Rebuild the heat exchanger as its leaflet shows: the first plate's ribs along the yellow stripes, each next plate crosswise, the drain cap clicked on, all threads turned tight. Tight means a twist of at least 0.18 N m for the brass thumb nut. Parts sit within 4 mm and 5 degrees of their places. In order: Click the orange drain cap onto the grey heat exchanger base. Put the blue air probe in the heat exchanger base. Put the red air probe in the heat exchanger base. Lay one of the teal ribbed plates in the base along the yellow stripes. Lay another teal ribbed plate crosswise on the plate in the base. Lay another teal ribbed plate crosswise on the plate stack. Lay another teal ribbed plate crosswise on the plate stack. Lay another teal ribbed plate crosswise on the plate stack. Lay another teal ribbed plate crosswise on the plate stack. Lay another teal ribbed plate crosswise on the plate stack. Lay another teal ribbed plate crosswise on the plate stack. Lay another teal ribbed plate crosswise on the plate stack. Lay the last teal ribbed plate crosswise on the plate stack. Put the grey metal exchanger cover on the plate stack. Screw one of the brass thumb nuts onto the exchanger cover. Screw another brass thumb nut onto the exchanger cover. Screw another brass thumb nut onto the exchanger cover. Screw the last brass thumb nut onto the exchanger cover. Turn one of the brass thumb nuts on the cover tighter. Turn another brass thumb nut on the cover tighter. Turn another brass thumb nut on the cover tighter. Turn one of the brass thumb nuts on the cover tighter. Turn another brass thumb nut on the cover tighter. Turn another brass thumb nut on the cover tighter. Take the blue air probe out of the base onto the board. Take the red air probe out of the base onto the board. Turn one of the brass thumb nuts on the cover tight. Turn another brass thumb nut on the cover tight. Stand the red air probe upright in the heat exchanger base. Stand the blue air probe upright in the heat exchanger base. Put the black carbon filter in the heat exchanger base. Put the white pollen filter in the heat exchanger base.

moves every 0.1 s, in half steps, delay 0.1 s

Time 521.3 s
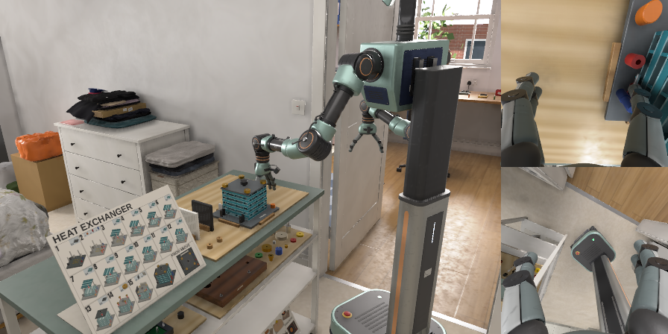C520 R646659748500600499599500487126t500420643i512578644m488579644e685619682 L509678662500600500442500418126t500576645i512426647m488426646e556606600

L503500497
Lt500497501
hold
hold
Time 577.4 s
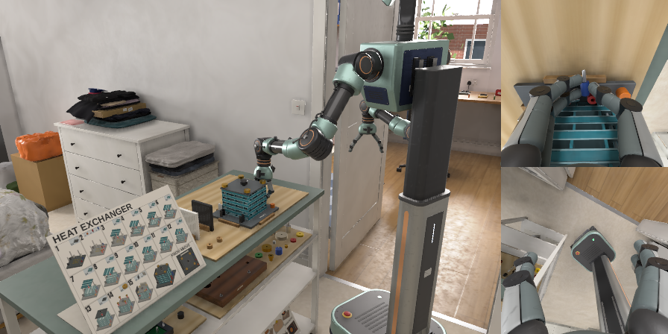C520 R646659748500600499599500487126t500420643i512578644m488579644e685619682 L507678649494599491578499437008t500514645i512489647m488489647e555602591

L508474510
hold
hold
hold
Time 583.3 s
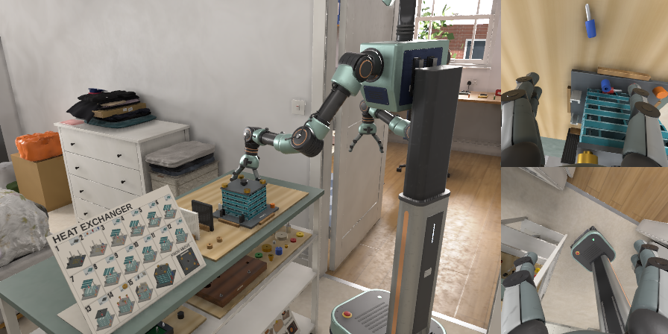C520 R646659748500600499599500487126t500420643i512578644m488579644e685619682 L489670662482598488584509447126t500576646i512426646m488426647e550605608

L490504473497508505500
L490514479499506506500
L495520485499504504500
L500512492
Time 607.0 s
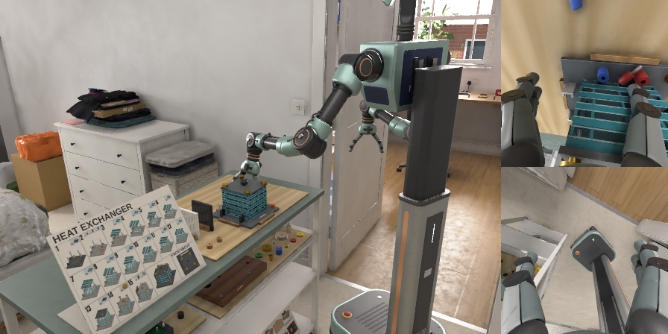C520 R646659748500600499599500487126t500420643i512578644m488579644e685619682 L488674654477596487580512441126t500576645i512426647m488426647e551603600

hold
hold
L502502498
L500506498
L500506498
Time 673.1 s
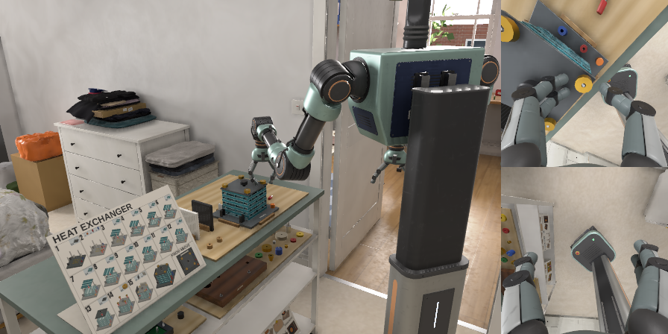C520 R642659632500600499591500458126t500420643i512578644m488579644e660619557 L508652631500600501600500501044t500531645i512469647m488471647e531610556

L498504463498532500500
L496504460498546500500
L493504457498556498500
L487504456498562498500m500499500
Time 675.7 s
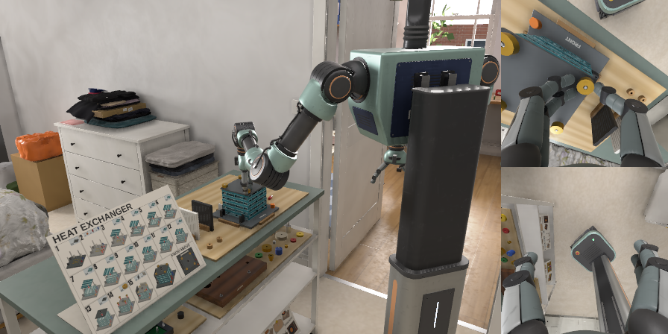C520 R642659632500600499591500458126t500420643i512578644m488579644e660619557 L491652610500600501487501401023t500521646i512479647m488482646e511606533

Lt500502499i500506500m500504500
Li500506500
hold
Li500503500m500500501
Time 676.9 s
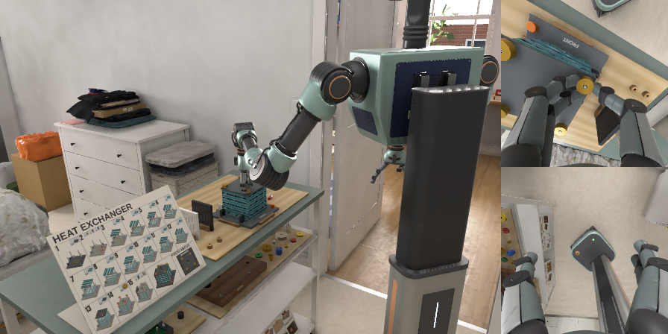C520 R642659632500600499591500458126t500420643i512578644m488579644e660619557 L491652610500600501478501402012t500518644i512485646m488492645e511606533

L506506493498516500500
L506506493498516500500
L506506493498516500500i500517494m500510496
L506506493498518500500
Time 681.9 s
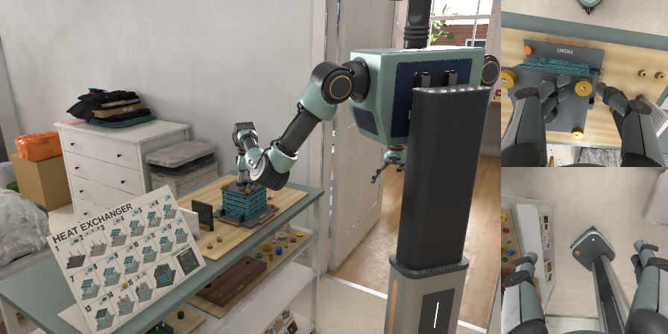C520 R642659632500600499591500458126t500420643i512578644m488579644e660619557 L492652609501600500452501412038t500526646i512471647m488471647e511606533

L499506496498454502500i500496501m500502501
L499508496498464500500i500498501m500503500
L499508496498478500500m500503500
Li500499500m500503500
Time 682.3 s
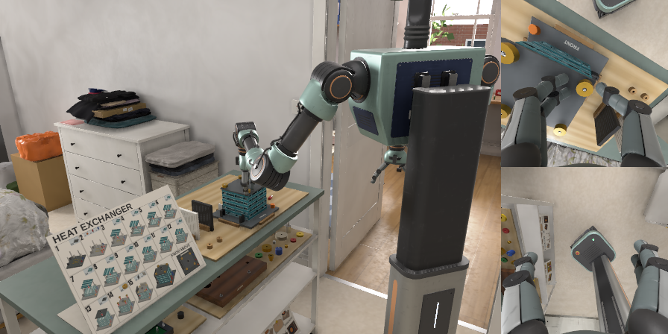C520 R642659632500600499591500458126t500420643i512578644m488579644e660619557 L492652610500600502483502401038t500526646i512468648m488472648e511606533

Li500501500m500504500
Lm500504499
Lt500496500i500505499m500507499
L499506494t500488500i500514499m500514499
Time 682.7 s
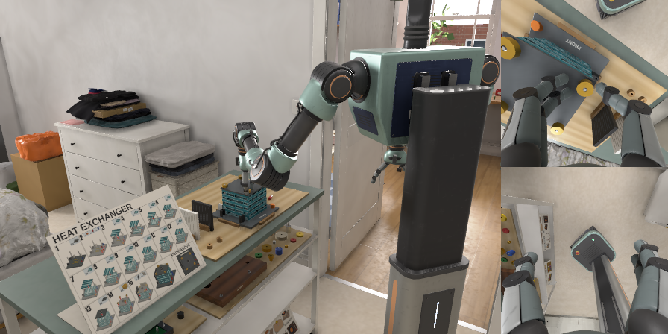C520 R642659632500600499591500458126t500420643i512578644m488579644e660619557 L492652610500600502486502401037t500525646i512469647m488475647e511606533

hold
Lt500500499i500513500m500506500
Lt500497499i500505500m500501500
Lt500489496i500503498m500508497
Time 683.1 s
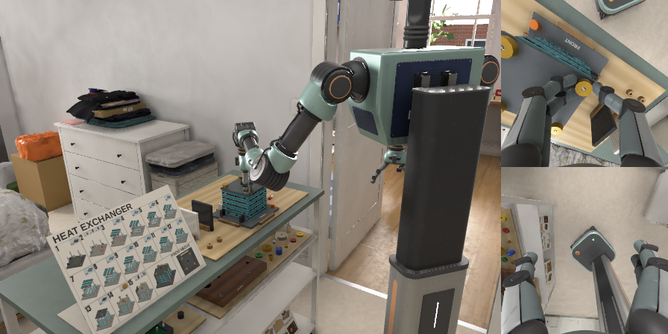C520 R642659632500600499591500458126t500420643i512578644m488579644e660619557 L492652609500600501487501401021t500520646i512482647m488483647e511606532

Lt500479492i500507496m500514495
Lt500474488i500513494m500518492
hold
Lm500519493
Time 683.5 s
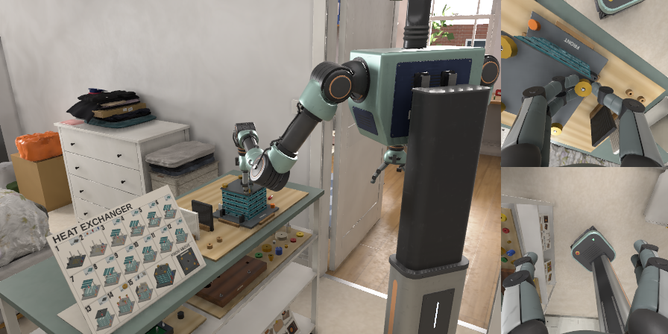C520 R642659632500600499591500458126t500420643i512578644m488579644e660619557 L492652609500600501487501401016t500517645i512484645m488484646e511606533

Lt500477489m500520493
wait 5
L500504498498500500500
L500504498498506500500
L500504498498512500500
L500504498498516500500
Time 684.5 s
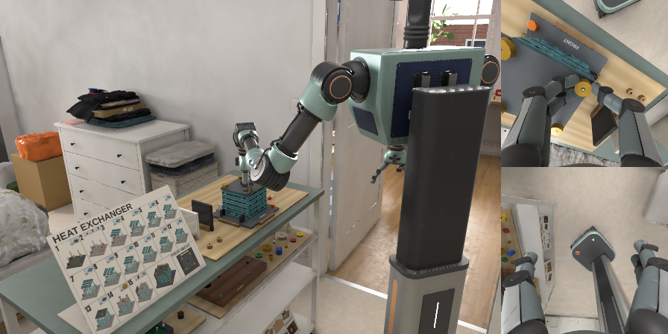C520 R642659632500600499591500458126t500420643i512578644m488579644e660619557 L492652609500600501484501401016t500517645i512484645m488484646e512606533

L500504498498516500500
L502504498498516500500
L502504498498516498500
L502504498498516498500
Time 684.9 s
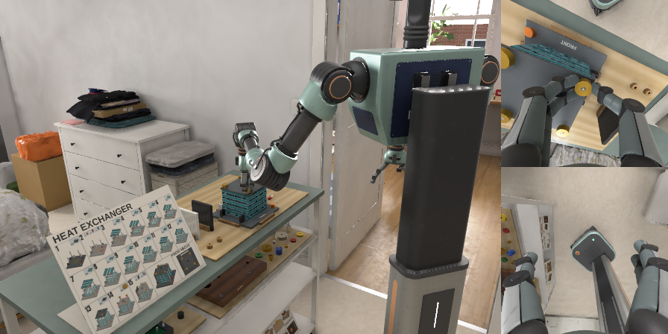C520 R642659632500600499591500458126t500420643i512578644m488579644e660619557 L492652609499600500472500404015t500517645i512484645m488486646e512607533

L503504497500516500500
L503502497500516500500i500513495m500516493
L503502497498518500500
L505502497498518500500
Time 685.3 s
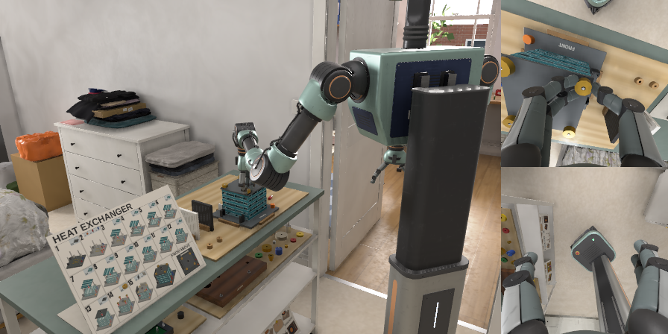C520 R642659632500600499591500458126t500420643i512578644m488579644e660619557 L491652609500600501461500408014t500516645i512483645m488487645e511606533

L505502497498516500500
L505502497500516498500
L505502497500516498500
L505502497498518500500
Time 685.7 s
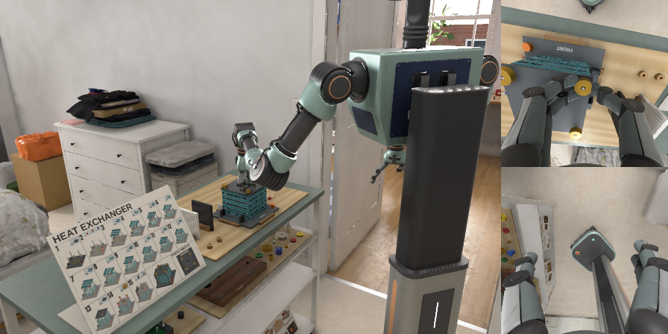C520 R642659632500600499591500458126t500420643i512578644m488579644e660619557 L491652609500600501450501414014t500516645i512483645m488487645e511606533

L505502497498516500500
L505502497500512500500i500514495m500514495
L507502495500510500500
L507502495500508500500
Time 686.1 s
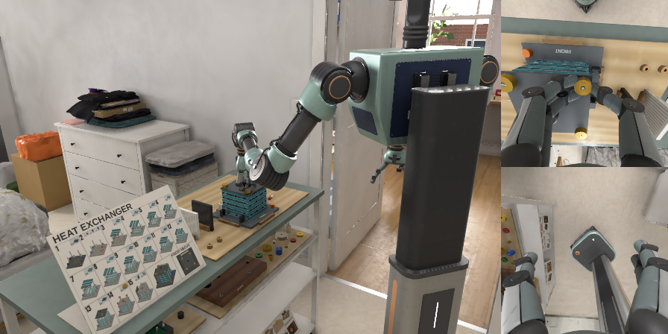C520 R642659632500600499591500458126t500420643i512578644m488579644e660619557 L491652609500600501442500419013t500516645i512483645m488488645e511606533

L507502495498508500500
hold
L507502495498506500500
hold
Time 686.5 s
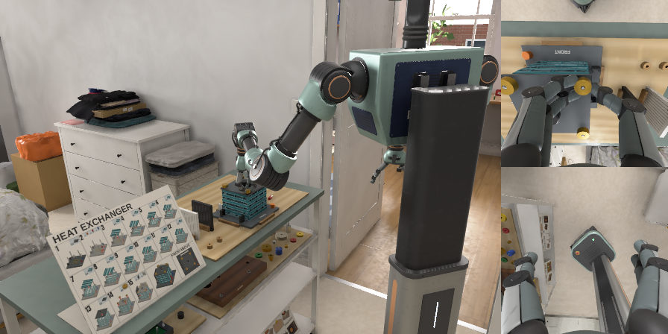C520 R642659632500600499591500458126t500420643i512578644m488579644e660619557 L491652609500600500439500421013t500516645i512483645m488488645e511606533

L502498498500500500500
hold
hold
hold
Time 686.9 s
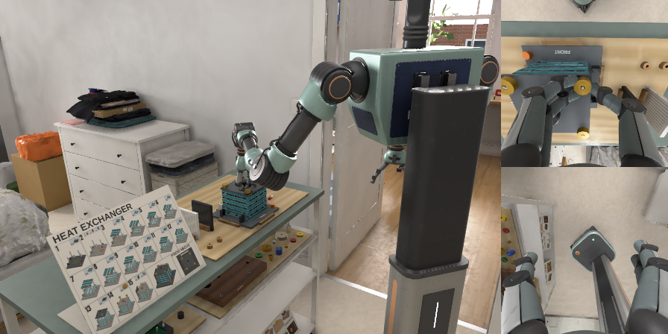C520 R642659632500600499591500458126t500420643i512578644m488579644e660619557 L491652609500600500439500421013t500516645i512483645m488488645e511606533

Li500516494
hold
L504498499500506500500
L502498498500510500500
L502498498500510500500
hold
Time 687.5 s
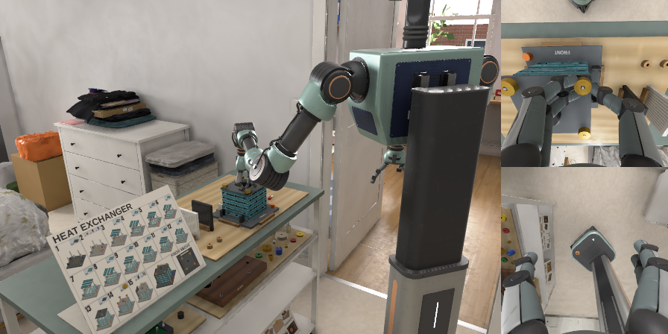C520 R642659632500600499591500458126t500420643i512578644m488579644e660619557 L491652609500600500437500423013t500516645i512483645m488488645e511606533

hold
L505498497500506502500
L505498497500512502500
hold
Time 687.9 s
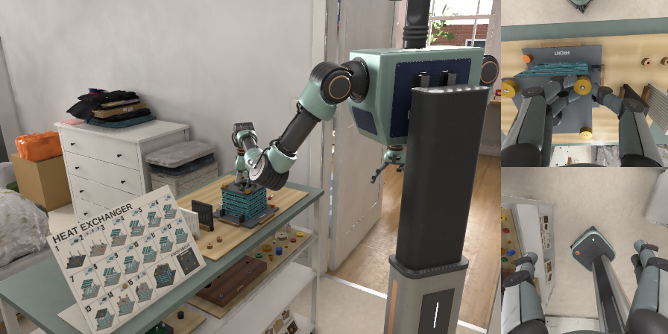C520 R642659632500600499591500458126t500420643i512578644m488579644e660619557 L491652609500600500434500425014t500516645i512482645m488488645e511606533

L505498497
L505498497500502500500
hold
Lt500484493i500513495m500509496
L507500495t500494498i500505499m500503499
L509502496t500501500i500499500m500499500
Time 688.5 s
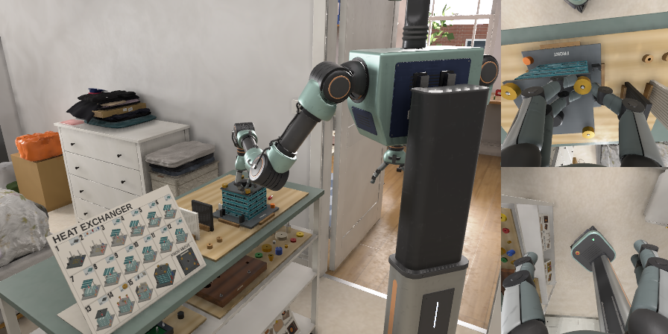C520 R642659632500600499591500458126t500420643i512578644m488579644e660619557 L491652610500600500431500427013t500516645i512482645m488489645e511606533

Lt500502500i500498500m500498500
Lt500502499i500496500m500496500
L508502493498500500500t500503499i500495500m500495500
Lt500511500i500486501m500483501
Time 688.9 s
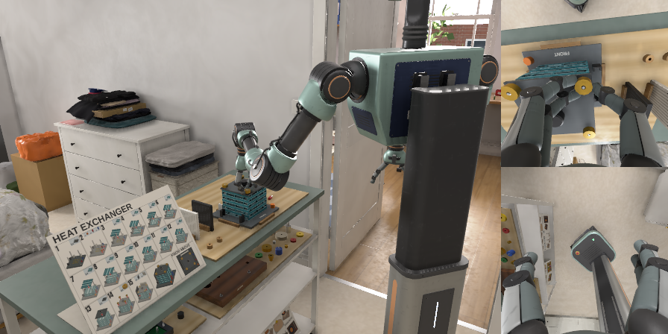C520 R642659632500600499591500458126t500420643i512578644m488579644e660619557 L491652610499600501431500428018t500519645i512481645m488487645e512606533

Lt500512500i500484502m500480501
Lt500508500i500483502m500480501
Lt500502500i500486502m500485501
L500502500m500490501
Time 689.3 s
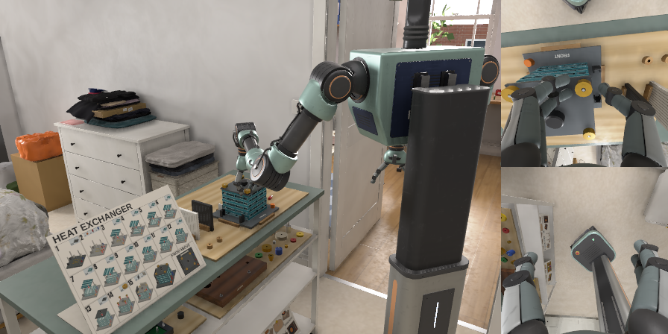C520 R642659632500600499591500458126t500420643i512578644m488579644e660619557 L492652609500600500431500428043t500530645i512469645m488471645e512607533

hold
Lm500498501
Lm500500501
Li500496501m500502501
Li500497501m500503501
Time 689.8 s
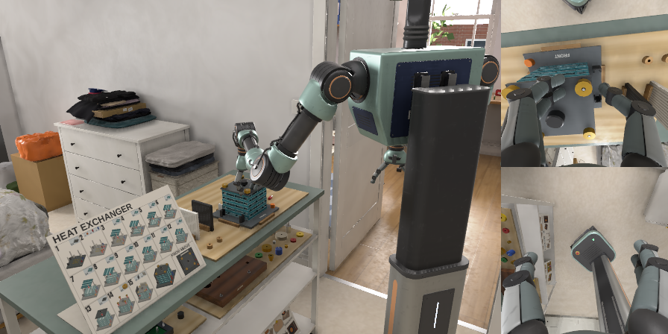C520 R642659632500600499591500458126t500420643i512578644m488579644e660619557 L492652609500600500431500428049t500530645i512463646m488464646e512606533

Li500499501m500504501
L500504498498492502500i500500501m500505501
L499504496498460502500i500501501m500506501
L499504496500428500500i500501501m500507501
L499504494500416500500i500502500m500506500
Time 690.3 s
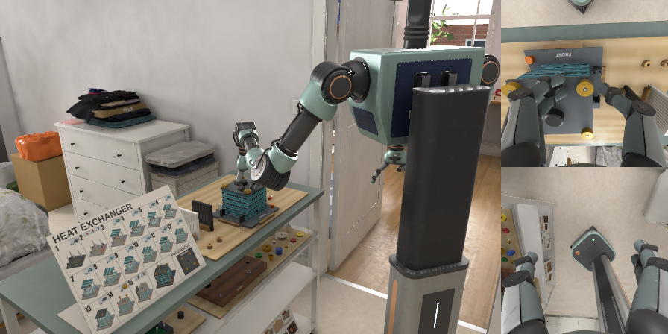C520 R642659632500600499591500458126t500420643i512578644m488579644e660619557 L492652609500600500440500420048t500530645i512463647m488467647e512607533

L500504492498416502500i500502500
L495504493498428502500i500503500m500503500
L493504496498446502500
L486504497498470502500i500502500
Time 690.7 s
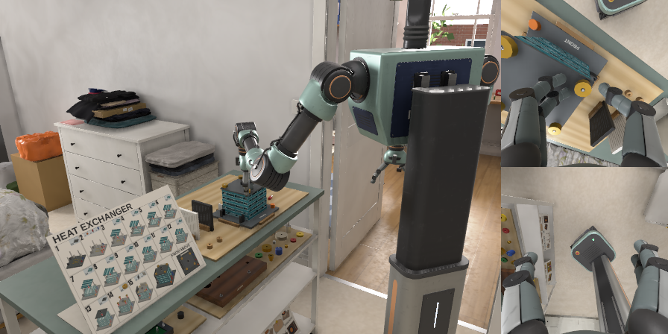C520 R642659632500600499591500458126t500420643i512578644m488579644e660619557 L492652609500600501494501400044t500530645i512465647m488472647e511606532

L480504500498496500500m500500499
L471504500498524500500i500501500
L465502500498544502500m500498500
L459502501500558502500m500498500
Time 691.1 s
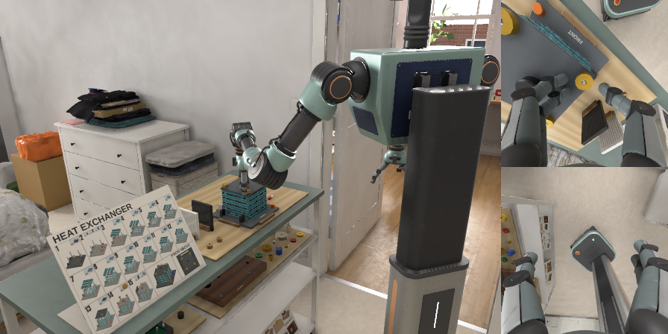C520 R642659632500600499591500458126t500420643i512578644m488579644e660619557 L488652609500600500498500400042t500530645i512468647m488474646e509605533

L458502505500564500500m500498500
L459502511498564502500i500499500m500498500
L460502516500564502500
L462502522500564502500
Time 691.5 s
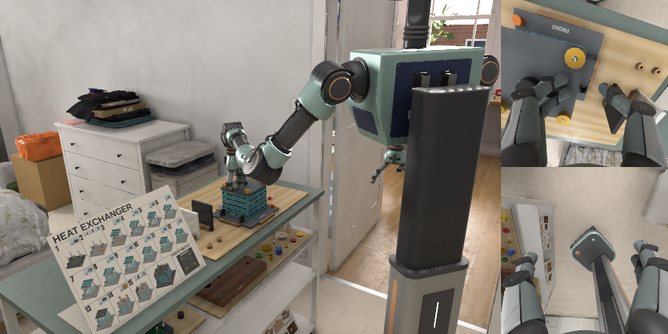C520 R642659632500600499591500458126t500420643i512578644m488579644e660619557 L480652611500600500454500411043t500530645i512468646m488472646e506602537

L465502527500562502500
L472502533500560502500i500499501
L476502534500562502500m500499501
L482502535500562502500
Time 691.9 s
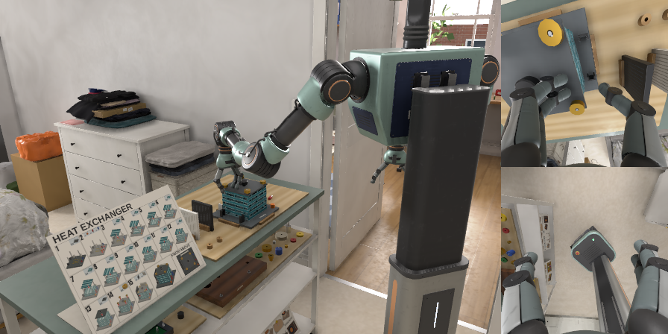C520 R642659632500600499591500458126t500420643i512578644m488579644e660619557 L472652617501600500419501441043t500530645i512468646m488472646e506600545

L483502531500560502500m500499501
L486502526500556502500
L490502518500552502500
L497502512500546502500m500499500
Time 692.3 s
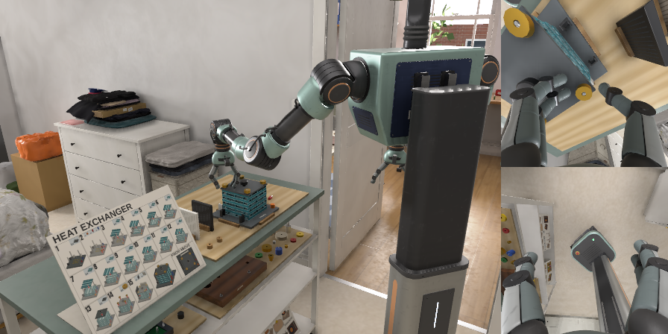C520 R642659632500600499591500458126t500420643i512578644m488579644e660619557 L469652624501600500402501482044t500530645i512466647m488471647e506597554

L503502505502538502500
L504502499502522502500i500502500
hold
Li500502500
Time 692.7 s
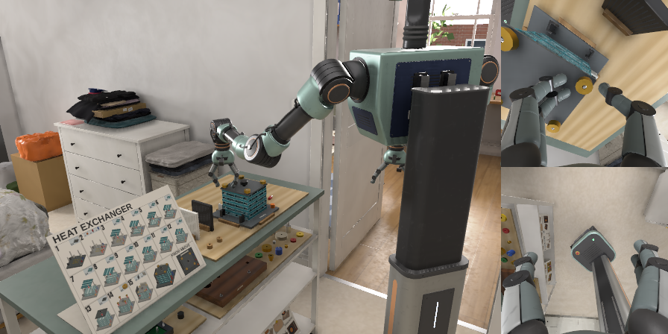C520 R642659632500600499591500458126t500420643i512578644m488579644e660619557 L469652626500600500400500509044t500530645i512466647m488471647e507597556

hold
Lt500496501i500506500m500505500
L501504496t500489501i500512500m500512500
L499506496t500488500i500512500m500512500
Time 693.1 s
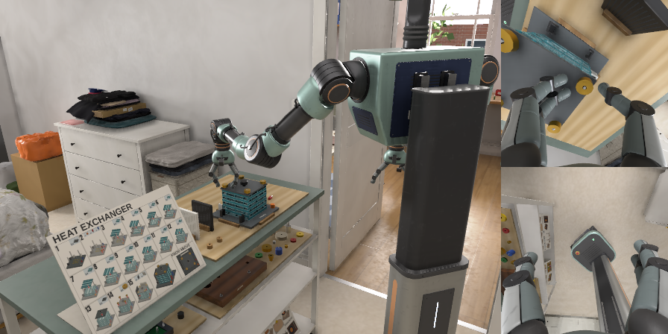C520 R642659632500600499591500458126t500420643i512578644m488579644e660619557 L469652626500600500400500509040t500528646i512468647m488472647e507597556

Lt500487500i500513500m500512500
Lt500497500i500512500m500505500
Lt500500499i500511500m500505500
Li500505500m500501500
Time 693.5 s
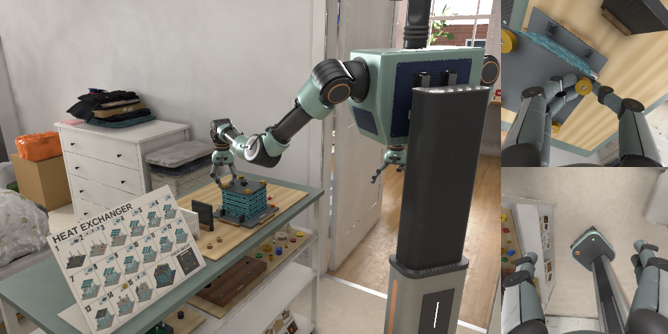C520 R642659632500600499591500458126t500420643i512578644m488579644e660619557 L468652626500600500400500509019t500519646i512482647m488484647e507597556

Lt500492498i500502499m500503499
Lt500483494i500507497m500509496
L499506496t500476490i500513495m500514494
Lt500475488i500517493m500516493
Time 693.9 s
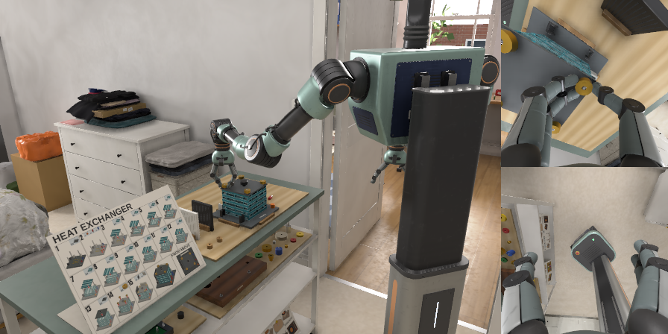C520 R642659632500600499591500458126t500420643i512578644m488579644e660619557 L468652626500600500400500509016t500517646i512483646m488486646e507597556

Lt500477489
L503504497500502502500i500516494
L503504497500508502500m500515494
L503504497500512500500
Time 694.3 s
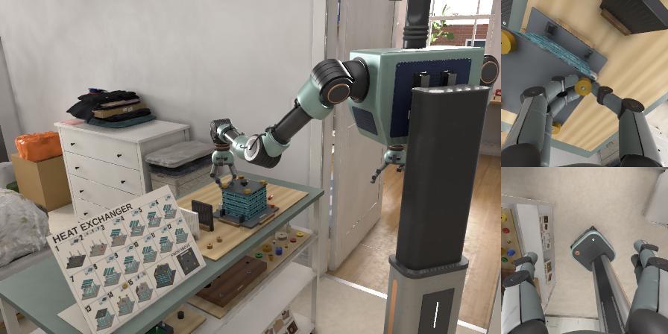C520 R642659632500600499591500458126t500420643i512578644m488579644e660619557 L468652626500600500401500511014t500516645i512484646m488487646e507597556

L503504497500516500500
L501504496500516500500
L503504497500516500500
L503504497500516502500
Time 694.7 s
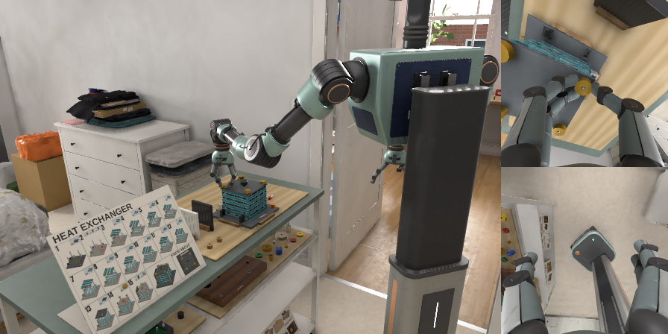C520 R642659632500600499591500458126t500420643i512578644m488579644e660619557 L468652626500600500402500522014t500516645i512484646m488487646e507597556

L503504497498518502500
L501504496498518500500
L501504494500518500500
L501504494500516500500
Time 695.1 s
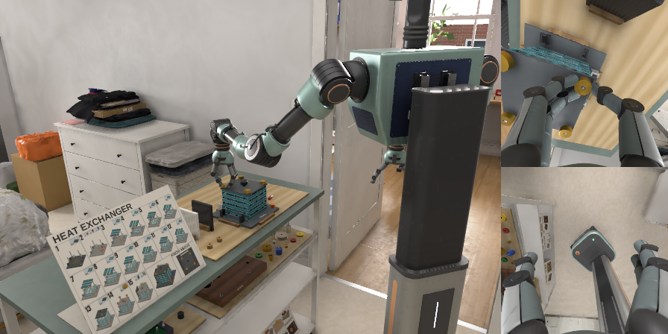C520 R642659632500600499591500458126t500420643i512578644m488579644e660619557 L468652626500600500406500534014t500516645i512483646m488487645e507596557

L501504494500512500500
L501504494500508502500
L501504494500506502500
L500498498500498500500
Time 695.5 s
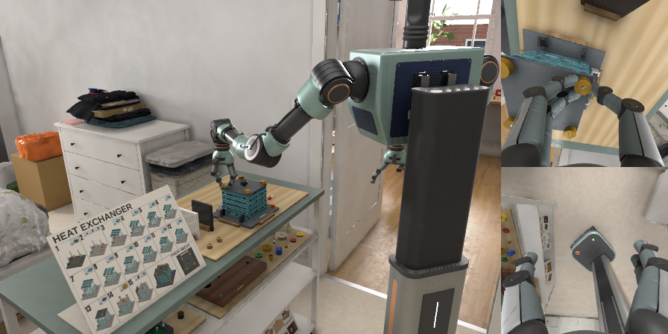C520 R642659632500600499591500458126t500420643i512578644m488579644e660619557 L468652626500600500408500540014t500516645i512483646m488488645e507597557

hold
hold
hold
hold
L503498497500506500500t500479490m500513494
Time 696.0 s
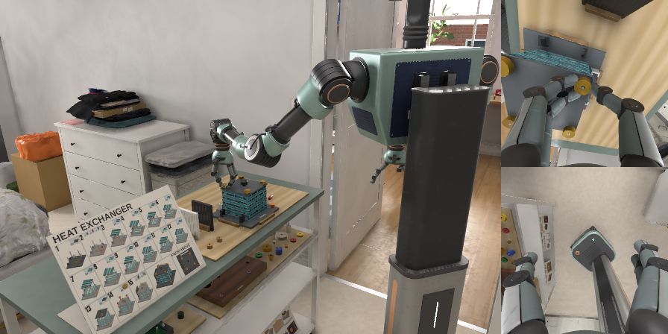C520 R642659632500600499591500458126t500420643i512578644m488579644e660619557 L468652626500600500408500538014t500516645i512483646m488487646e507596557

L503498497500510500500
L501498496500508500500
hold
hold
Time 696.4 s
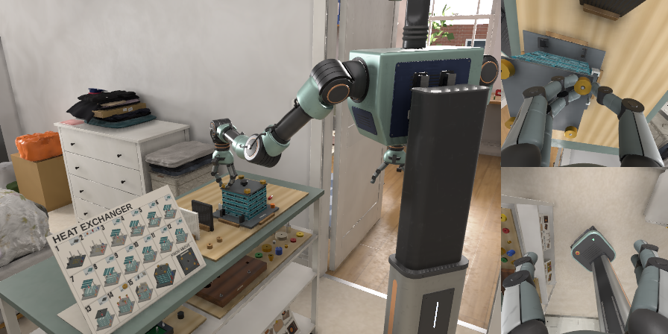C520 R642659632500600499591500458126t500420643i512578644m488579644e660619557 L468652626500600500409501542014t500516645i512483646m488488645e507596557

L501500494502502500500t500484493i500513496m500509496
L502502492t500494498i500504499m500503499
L502504492t500501500i500499500m500499500
Lt500502500i500498500m500498500
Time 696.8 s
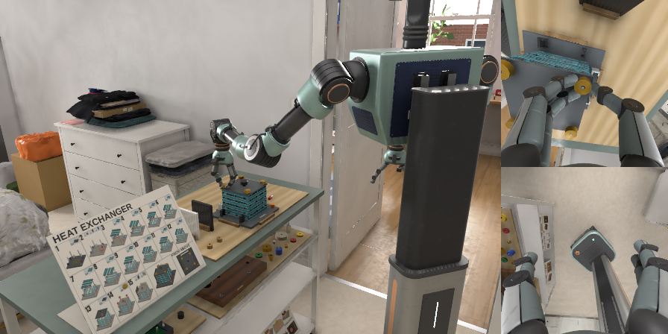C520 R642659632500600499591500458126t500420643i512578644m488579644e660619557 L468652626500600500409500542014t500517645i512483646m488487645e507597556

Lt500503499i500496500m500496500
Lt500503499i500495500m500495500
Lt500506500i500491501m500490501
L501494494i500490502m500489502
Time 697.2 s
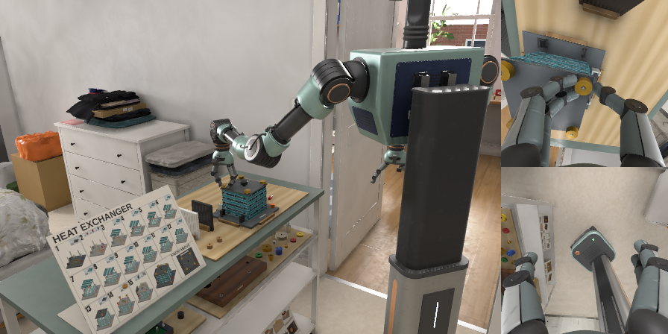C520 R642659632500600499591500458126t500420643i512578644m488579644e660619557 L468652626500600501410500543020t500520645i512481645m488485645e507597556

L501454494i500490502m500489501
L502418498t500501500i500496501m500494501
L502436498i500503500m500499500
L504474499m500502500
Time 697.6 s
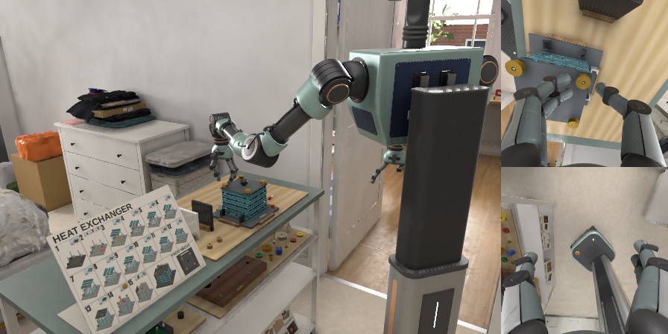C520 R642659632500600499591500458126t500420643i512578644m488579644e660619557 L468644625500600500410500543035t500525645i512471647m488474646e505595555

Li500504500
Lm500502500
hold
hold
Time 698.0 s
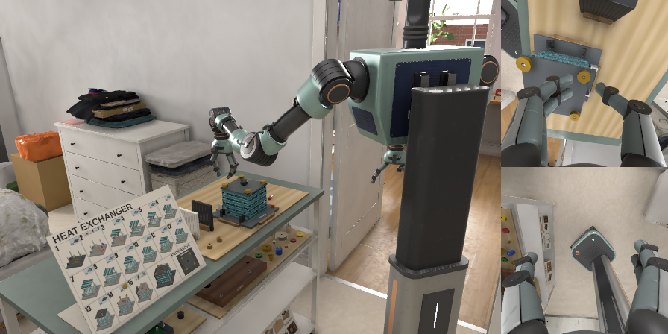C520 R642659632500600499591500458126t500420643i512578644m488579644e660619557 L468641626500600500410500543032t500525645i512476647m488475646e504595555

L503482497i500501500
L502470498t500494499i500505499m500504499
L502478498t500497500i500503500m500503500
Lt500495499i500504499m500504499
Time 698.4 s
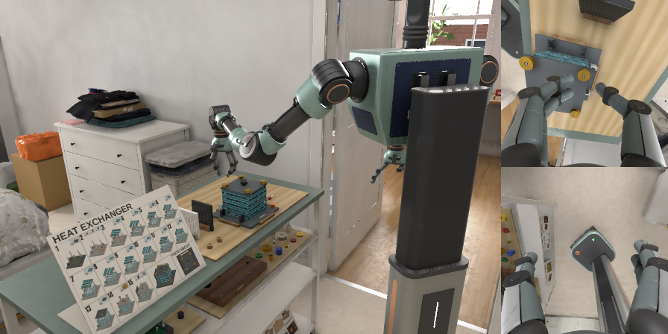C520 R642659632500600499591500458126t500420643i512578644m488579644e660619557 L468638626500600500410500543030t500524645i512477646m488477646e504594555

Lt500489497i500509498m500509498
Lt500499500i500501500m500501500
L502496498t500503501m500499501
L502496498t500506502 B504497500
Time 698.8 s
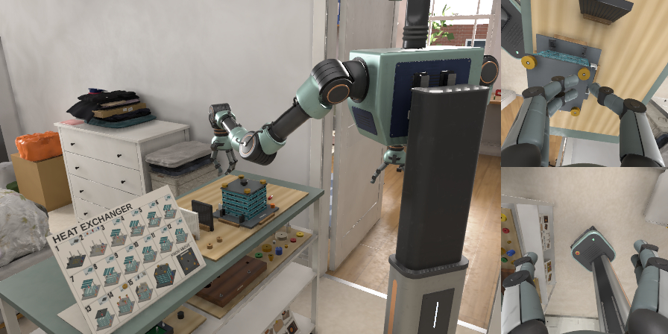C520 R642659632500600499591500458126t500420643i512578644m488579644e660619557 L468637626500600500410500543015t500515643i512484645m488483645e504594555

Li500498501 B512492500
B521485499
B530479499
B536475499
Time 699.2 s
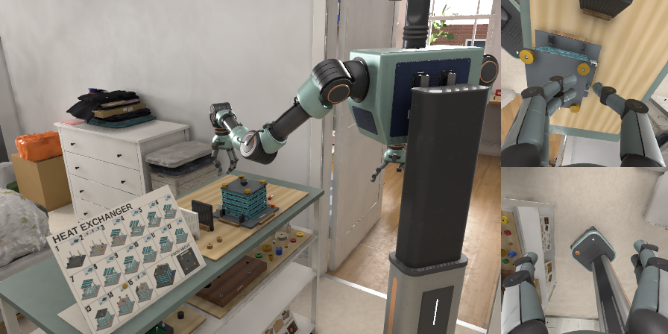C520 R643658636500600500591500458126t500420643i512578644m488579644e662619562 L470637630501600501410500543024t500521645i512480647m488480646e506594561

B543470499
B548467499
B551464499
B553463498
